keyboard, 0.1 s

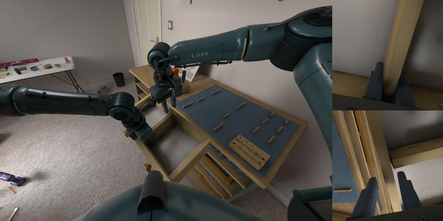R 15 308 361, 15 99 8, -77 17 -61, 32. L -64 394 266, 26 95 16, 62 -3 -79, 14. Base. Head -5 42. Camera 549, 0 67 74, 100 0 0

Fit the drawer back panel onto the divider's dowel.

R> d2 r6 w1 k1 j2 x20 L> x14
